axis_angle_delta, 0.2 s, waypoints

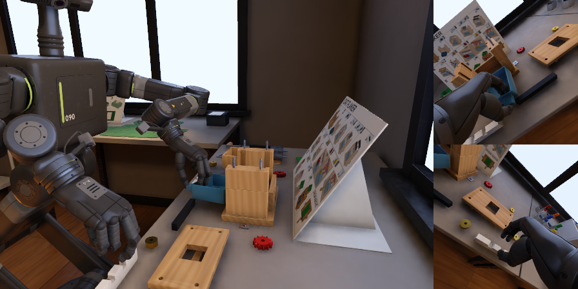R 411 -344 70, 0 0 -100, 100 5 0, 27, tips 15 26 124, 24 68 125, 6 68 125, -10 40 66, -21 39 60. L 444 -24 54, 7 -12 -99, -99 12 -9, 20, tips 13 -28 124, 24 -63 125, 7 -64 124, -10 -43 56, -22 -42 51. Base. Camera 699 -708 377, -25 93 -28, 97 25 -2

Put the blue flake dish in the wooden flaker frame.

right position: 0.0 0.0 0.0; gripper: 2.8; thumb: -0.1 0.0 0.0; index: 0.0 0.0 0.0; middle: 0.0 0.0 0.0; little: 0.0 0.0 0.0
left position: 0.4 0.1 -0.1; rotation: -0.03 0.52 0.85 4.1; gripper: 0.6; thumb: 0.5 -2.8 -1.0; index: -0.1 1.0 -0.3; middle: -0.1 1.4 -0.5; ring: 0.0 0.0 0.0; little: 0.0 0.0 0.0
base: 0.0 0.0 0.0
